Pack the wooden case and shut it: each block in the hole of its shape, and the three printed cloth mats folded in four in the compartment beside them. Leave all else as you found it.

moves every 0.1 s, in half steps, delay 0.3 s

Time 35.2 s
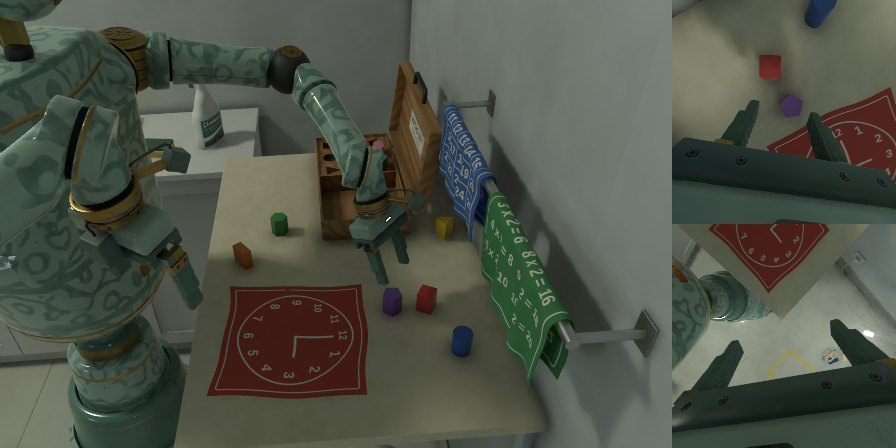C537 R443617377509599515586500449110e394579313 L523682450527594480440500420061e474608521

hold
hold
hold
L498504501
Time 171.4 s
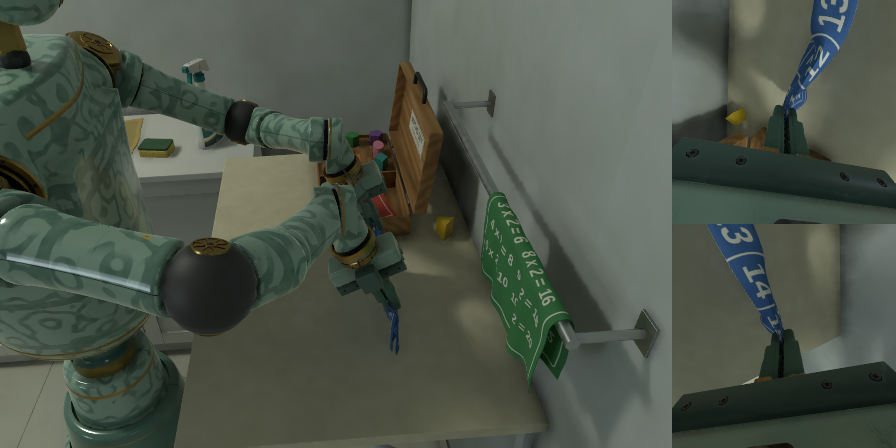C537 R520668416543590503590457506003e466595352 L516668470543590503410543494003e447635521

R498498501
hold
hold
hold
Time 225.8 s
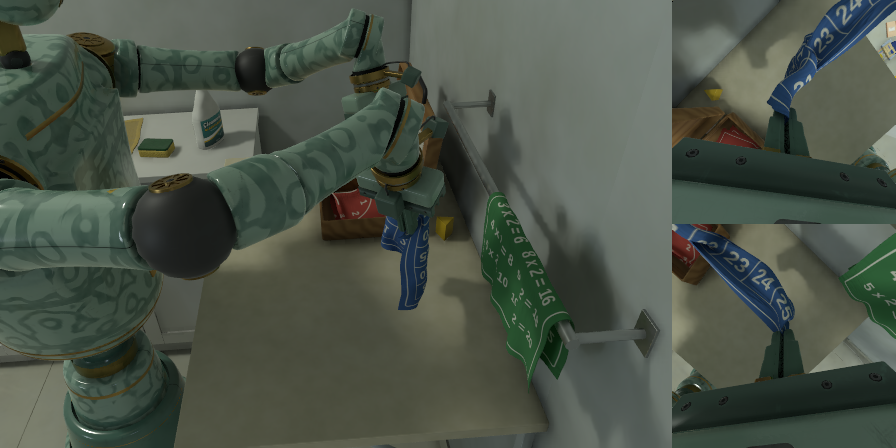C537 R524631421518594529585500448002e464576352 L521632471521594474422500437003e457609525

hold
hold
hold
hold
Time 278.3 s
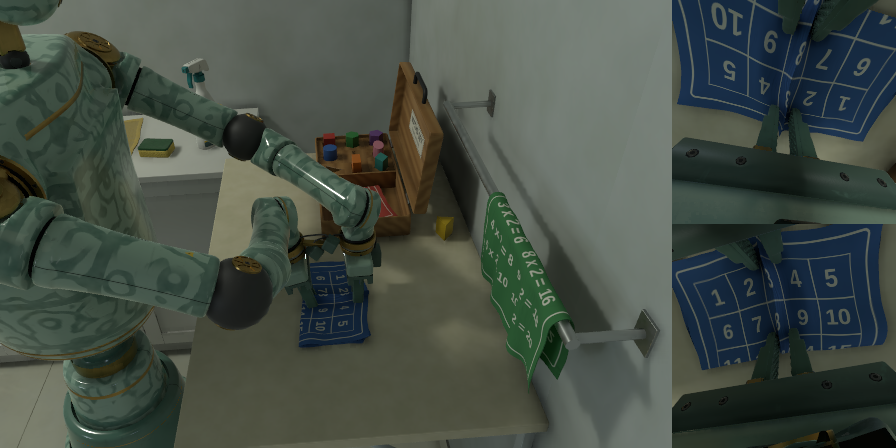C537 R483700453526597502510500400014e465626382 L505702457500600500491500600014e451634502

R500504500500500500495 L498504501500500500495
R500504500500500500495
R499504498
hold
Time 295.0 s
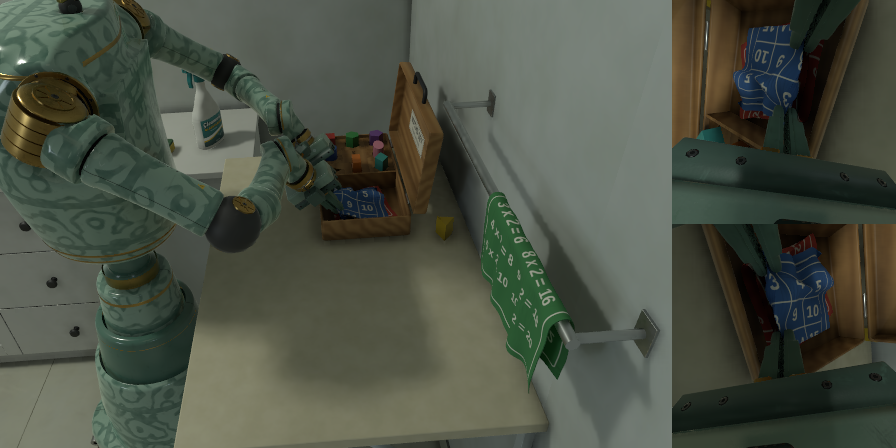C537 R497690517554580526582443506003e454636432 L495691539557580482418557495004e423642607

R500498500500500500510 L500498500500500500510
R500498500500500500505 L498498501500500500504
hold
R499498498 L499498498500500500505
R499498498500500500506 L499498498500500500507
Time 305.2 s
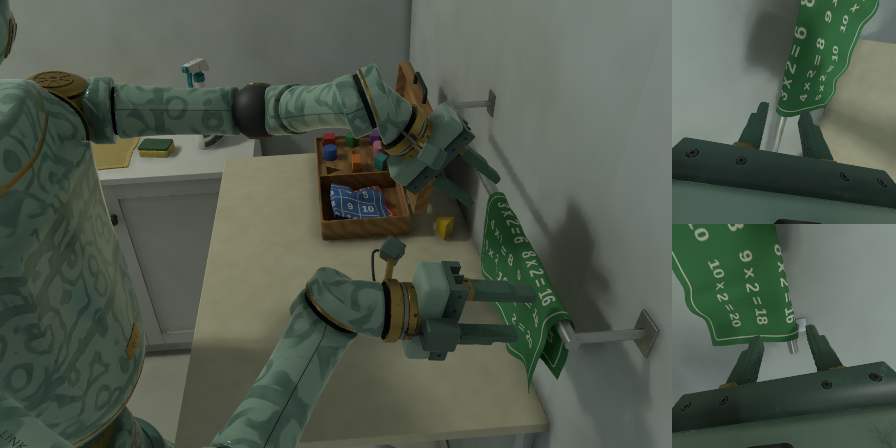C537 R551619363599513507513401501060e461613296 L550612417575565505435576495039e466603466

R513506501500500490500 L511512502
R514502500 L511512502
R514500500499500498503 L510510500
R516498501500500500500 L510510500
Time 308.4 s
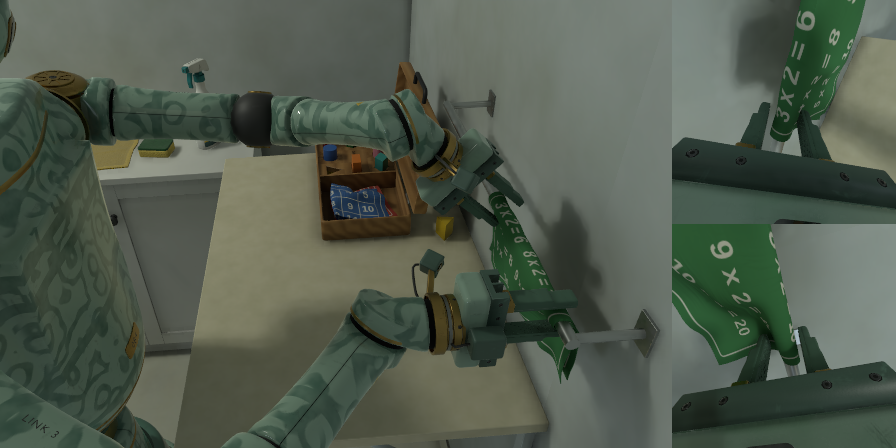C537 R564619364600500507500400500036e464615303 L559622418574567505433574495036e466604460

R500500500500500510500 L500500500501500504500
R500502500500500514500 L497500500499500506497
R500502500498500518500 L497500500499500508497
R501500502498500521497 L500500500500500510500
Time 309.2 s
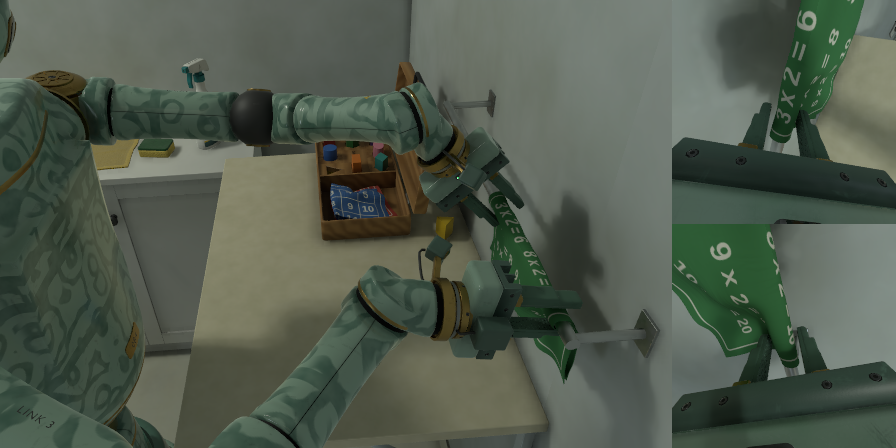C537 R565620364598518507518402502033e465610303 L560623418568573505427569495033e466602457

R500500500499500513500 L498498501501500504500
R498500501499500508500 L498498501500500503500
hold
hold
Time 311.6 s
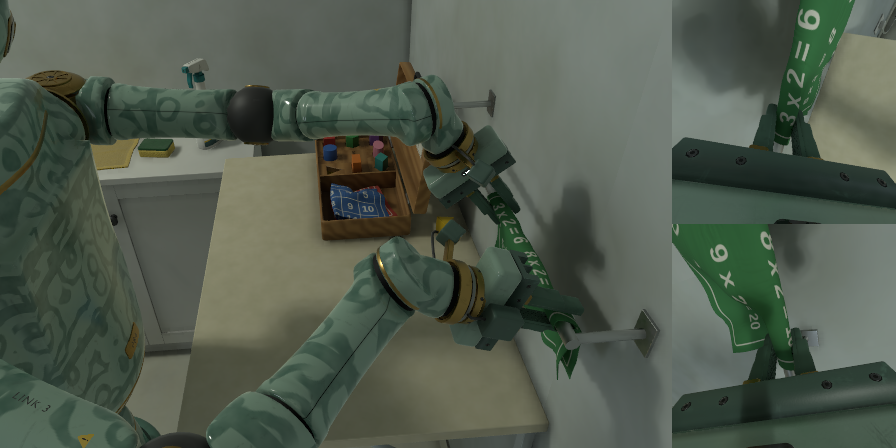C537 R565621364594535506534406503019e467604304 L560623418562578504422563495019e466599453

hold
hold
hold
hold
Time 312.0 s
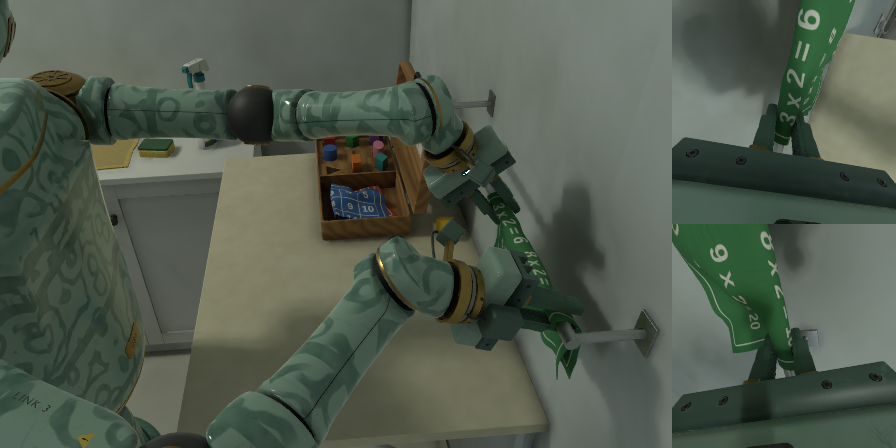C537 R565621364594535506534406503019e467604304 L560623418562578504422563495019e466599453

hold
hold
hold
hold
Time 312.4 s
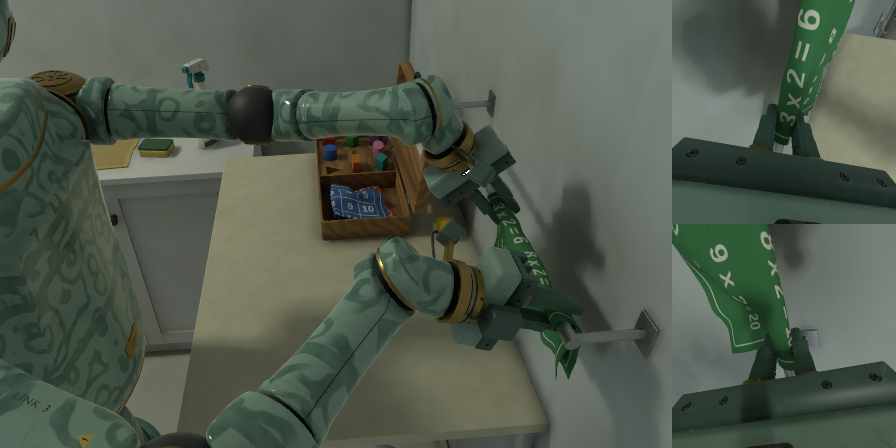C537 R565621364594535506534406503019e467604304 L560623418562578504422563495019e466599453

hold
R497498500
L497496500
R494496499 L496494501
R493496500 L496492501
R490494500 L493490500
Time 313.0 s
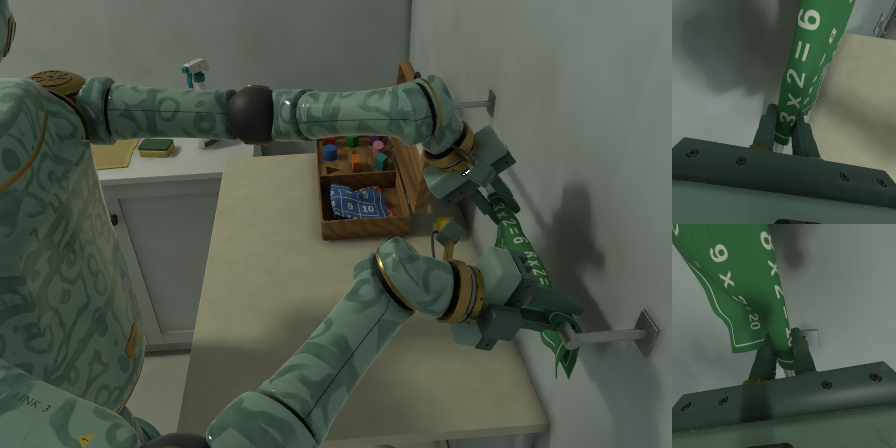C537 R565621364594534506534406503019e467604304 L560623418562578504422563495019e466599453

R487494499 L493488500
R487494499 L493488500
R488494501 L492488499
R490494500 L493490500
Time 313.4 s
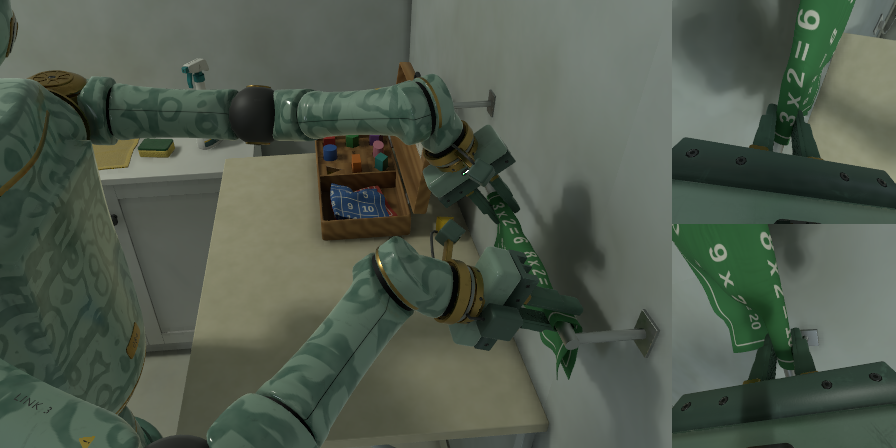C537 R564621364594535507535406503019e467604304 L559623418562578504422562495019e466599454

R490494500 L493490500
R490494500 L493490500
R488494501 L493490500
R488494501 L493490500
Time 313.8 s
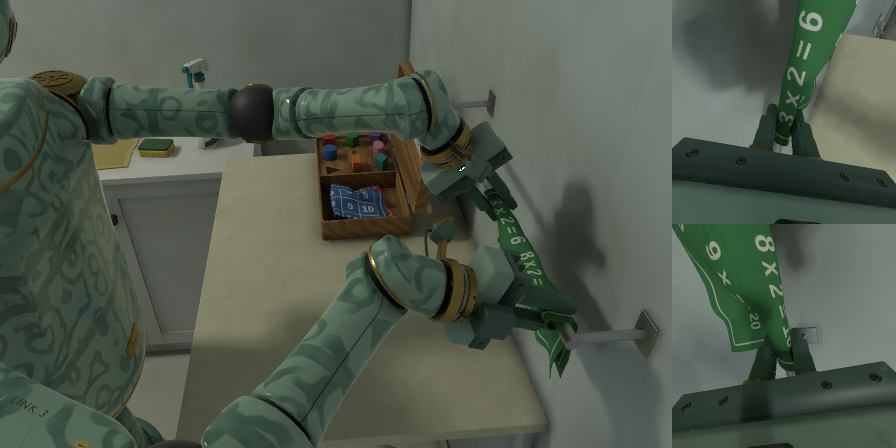C537 R563620364594535507534406503019e466604303 L558622418562578504422562495019e466599455

R490494500 L493490500
R490494500 L493490500
R490494500 L492488499
R489494498 L492488499
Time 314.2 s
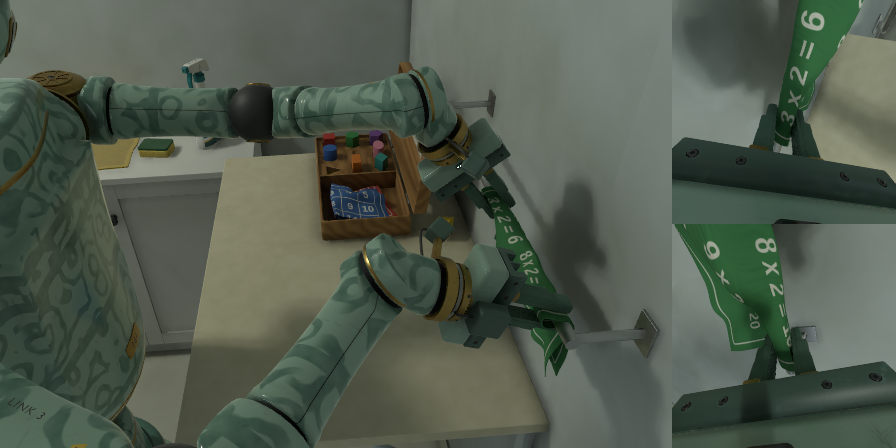C537 R561619364594535506534406503019e466604302 L557620418562578504422562495019e466599455

R487494499 L493488500500500497497
R490496500 L494492502500500497497
R493496500500500500497e499494496 L496496501500500500500
R494498499500500500497e499492496 L496496501501500502497
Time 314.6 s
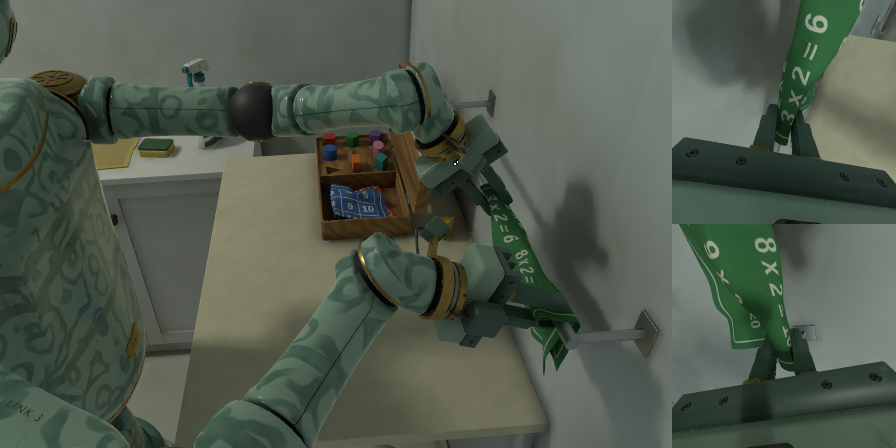C537 R560619364594535507535406503019e466604301 L556619418562578504422562495017e466598456

R494498499 L494496499
R494498499500500500497 L494496499500500500497
R496498501 L497496500
R497498500500500500497 L497498500500500500497
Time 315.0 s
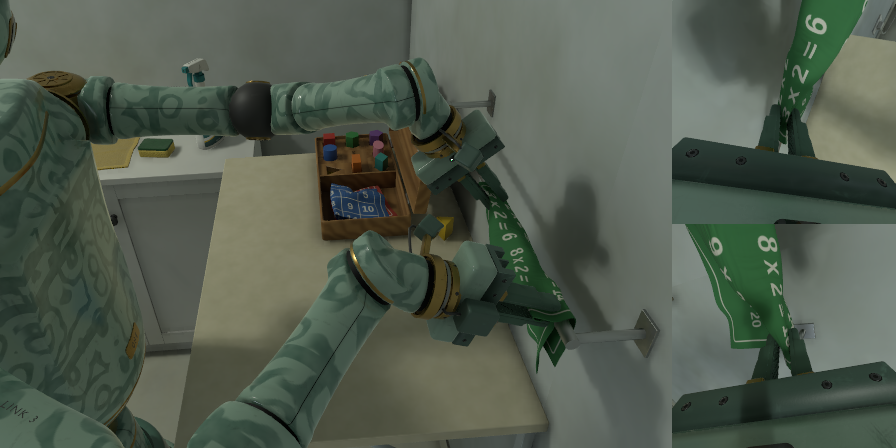C537 R558618364594535507534406503014e465603300 L555617418563578505422563495011e466598457

hold
R502498499499500498497
R501500502
R501506502501500502500
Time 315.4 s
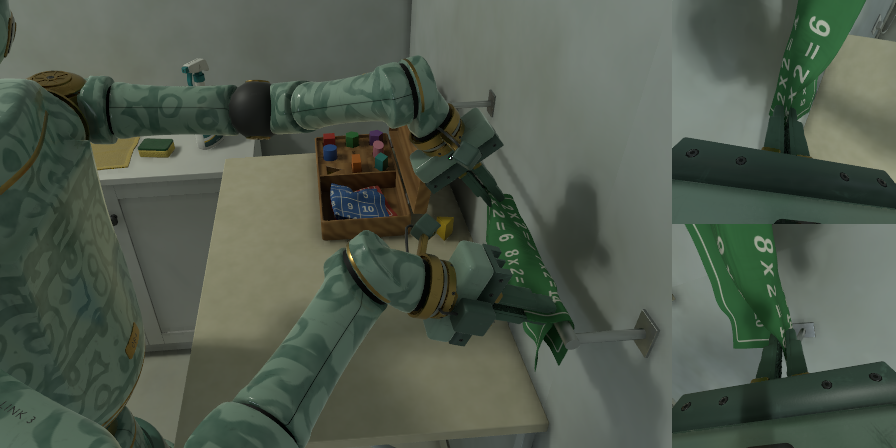C537 R557618364594535507535406503006e465603300 L554617418563578505423563495003e466598457

L500500500500500500507
hold
R501504502500500500507
hold
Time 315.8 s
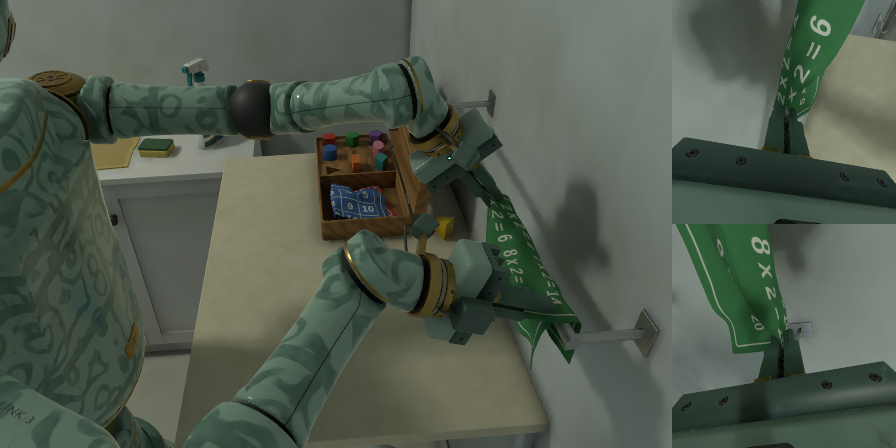C537 R557617363594534506534406503004e465603300 L554617418563578505423563495003e466598457

R500504500
hold
hold
hold
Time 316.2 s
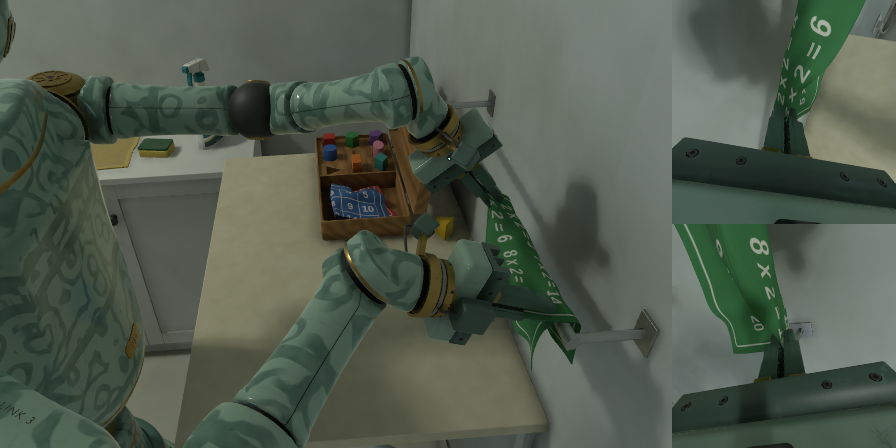C537 R557617364594533506533406503004e465603300 L554617418563578505423563495003e466598457

hold
hold
hold
hold
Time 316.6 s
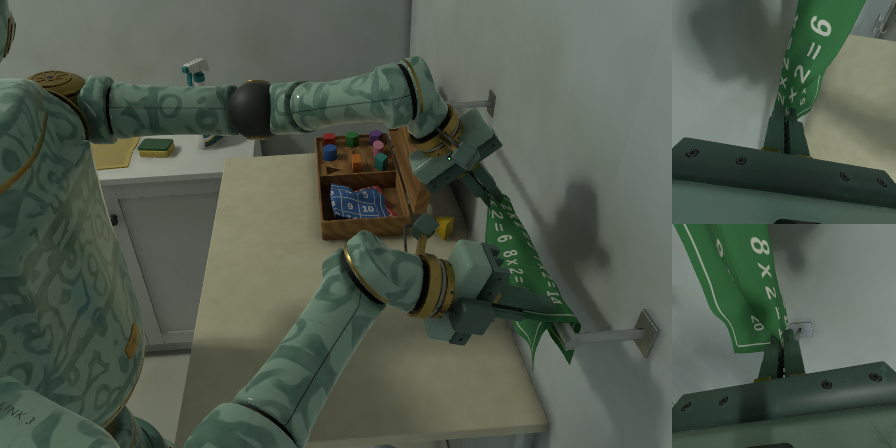C537 R557617364594533506533406503004e465603300 L554617418563578505423563495003e466598457

hold
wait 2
R500500500501500504490 L498496501500500500490
R497496500501500509500 L496492501499500498500
R494492499500500514500 L493488500
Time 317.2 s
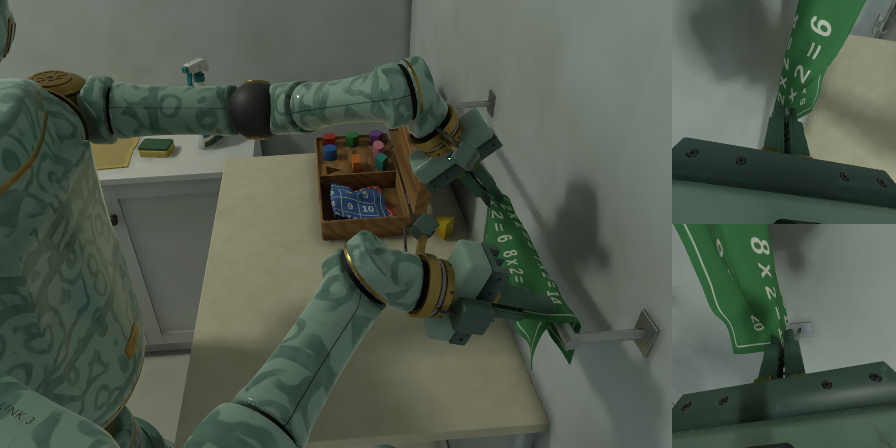C537 R557617364594533506533406503004e465603300 L554617418563578505423563495003e466598457

R492484499498500518500 L490482500500500497500
R488478501498500521500 L487476499501500494500
R487472502499500523500 L486474500501500494500
R486470500498500526500 L486474500501500494500
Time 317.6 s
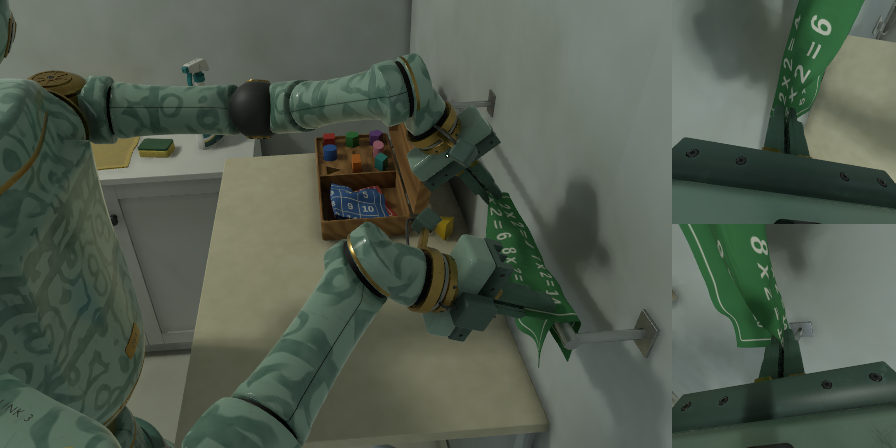C537 R557616363592538506538408502003e465601300 L554615418564577504423564495003e466598458

R487468499498500526500 L484472499500500493500
R487470499498500526500 L483472500500500493500
R483470500497500524500 L483474500
R478472501499500520500 L480474499500500497500
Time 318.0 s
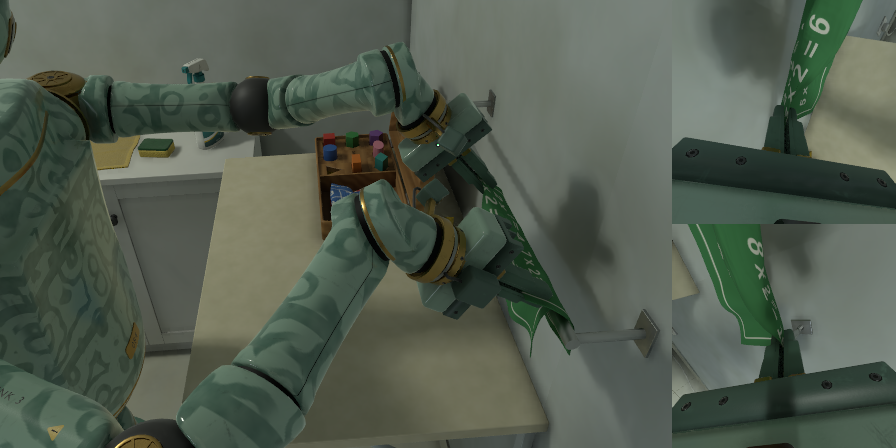C537 R554611363584553506553416504003e467593301 L551610418567574505426567495003e466598460

R474476498500500517500 L474476498
R471480496499500513500 L469480497500500500500
R466482497500500510500 L464482498501500504500
R462484498499500508500 L463484499499500506500
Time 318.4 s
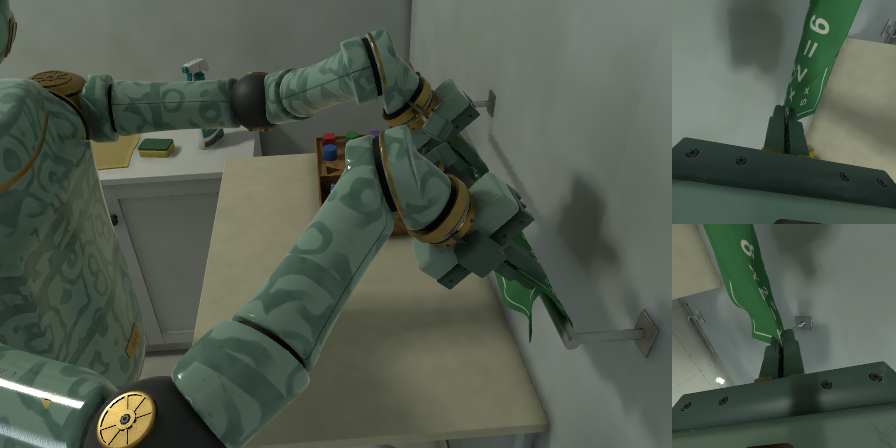C537 R551604363574567505567426505003e467586305 L547604417569572505428570495003e466597463

R462486498499500506500 L462486498499500506500
R462486498499500506500 L462488498502500506500
R462488498500502507500 L463488499502500506500
R464496501500502507500 L465496503499500506500
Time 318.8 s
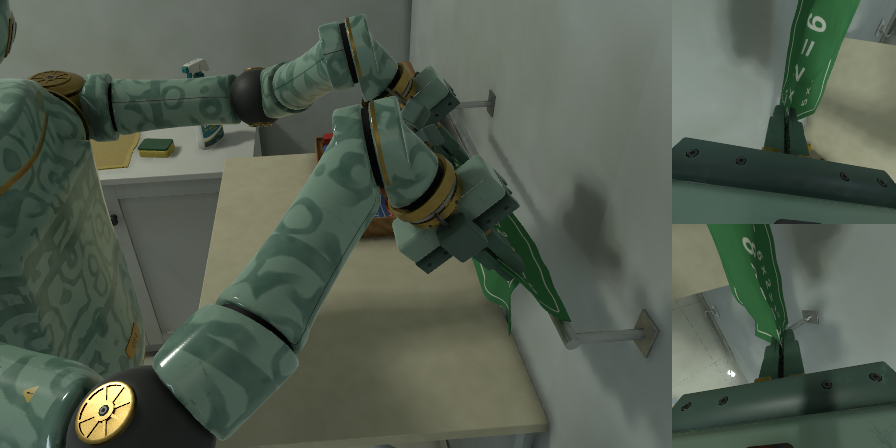C537 R544601363568573505573432505003e466582303 L540601417568573504427568495003e466596465

R469506507499500506500 L467506506499500506500
R472520512499500506500 L472520512500500507500
R475532517500500507500 L477530516500500507500
R479540519500500507500 L479540519500500507500
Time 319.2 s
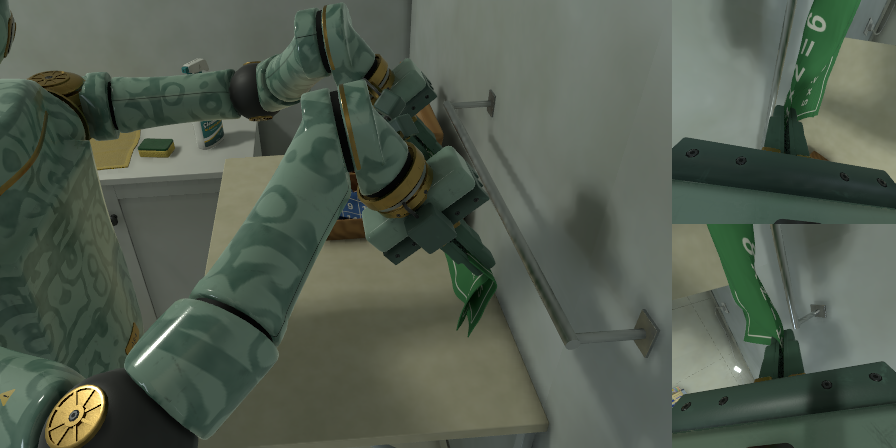C537 R536599362565576504576435505003e464579300 L532599417565576504425565495003e466595467

R481542521499500506500 L481544521499500506500
R479544522499500506500 L482544523499500506500
R479546522500498507500 L482546523500500507500
R482550523500498507500 L482550523500500507500
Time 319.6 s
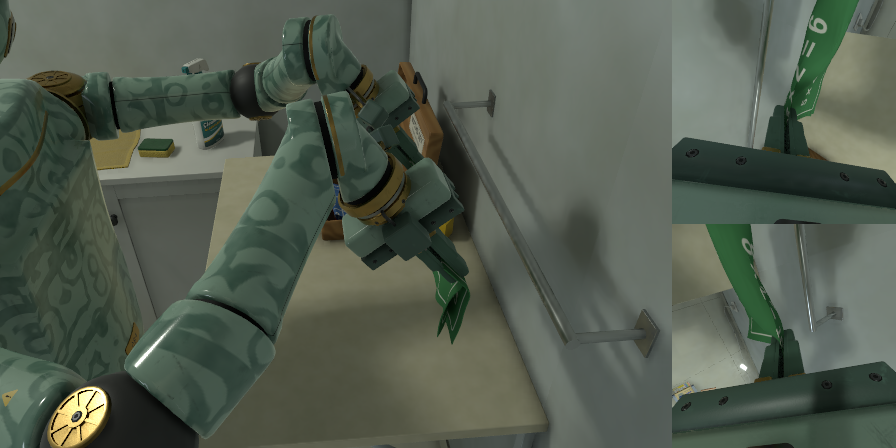C537 R530605366562579504578438505003e465580301 L526605420562579504421562495003e465598473

R486552525500500507500 L484552523499500506500
R487556526500500507500 L488556525499500506500
R490558527500500507500 L491558529500500507500
R491562526499500506500 L492562527500500507500
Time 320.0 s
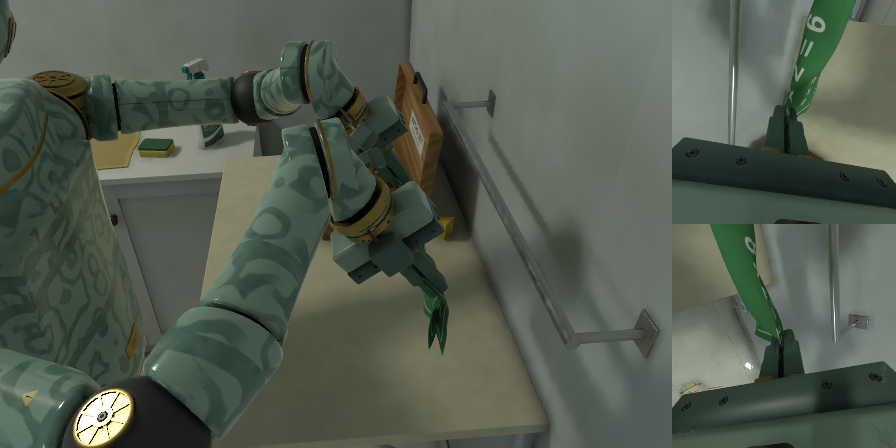C537 R526615370558581504581442506003e466584302 L523616425558581504419558495003e462604479

R492564527499500506500 L492564527500500507500
R492564530500500507500 L492564527500500507500
R491564529500500507500 L493564529499498506500
R492562527499500506500 L493564529499500506500
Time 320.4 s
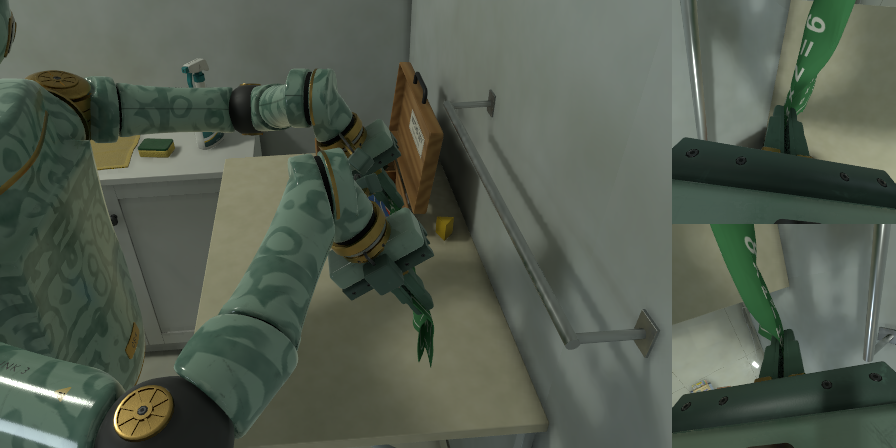C537 R524629376554584504584446506003e469590307 L520629431554584503416554495003e458612485

R492562527499500506500 L492562527500500507500e474540518
R492564527499500506500 L492564527500500507500
R492564527500500507500 L493564529499500506500
R491564529500500507500 L493564529499500506500
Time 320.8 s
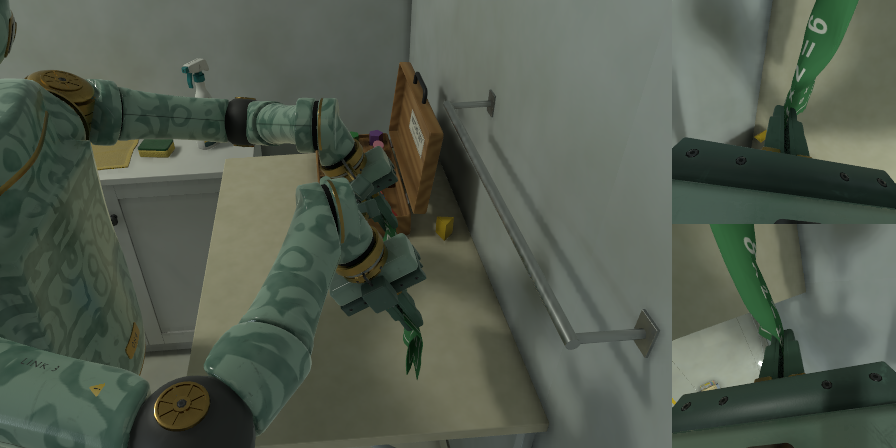C537 R523643383550587503586450506003e471597312 L519643437550586503414550494003e453620490

R491562529501500504500 L492562527500500507500
R493554525501500504500 L493556525499500506500
R495546521501500504500 L493546522499500506500
R495534513 L495532513
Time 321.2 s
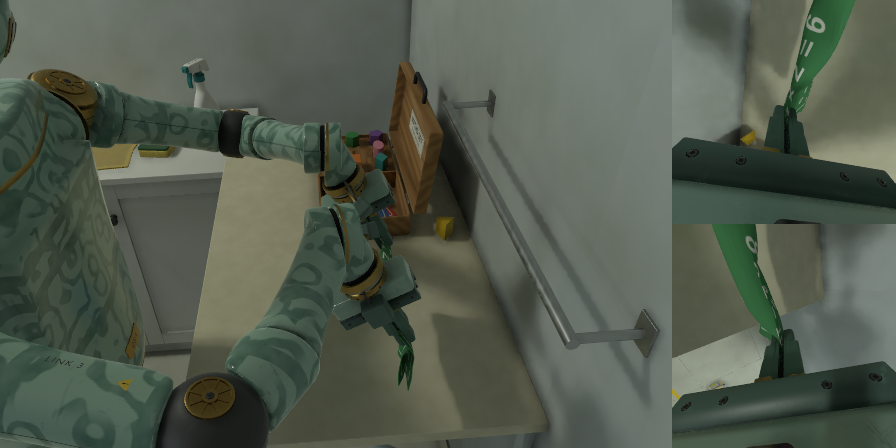C537 R521658389545589503589455506003e472604319 L518658443546589503411546494003e447628494

R496520508500498503500 L497520510
R498508504 L498510504
hold
hold
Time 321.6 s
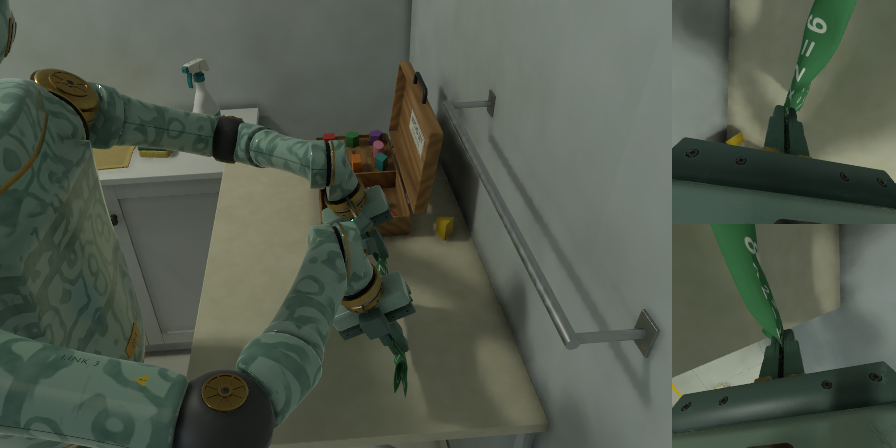C537 R520668394543590503590457506003e472610324 L516668448542591502410543494003e444632496

hold
hold
hold
L499498498
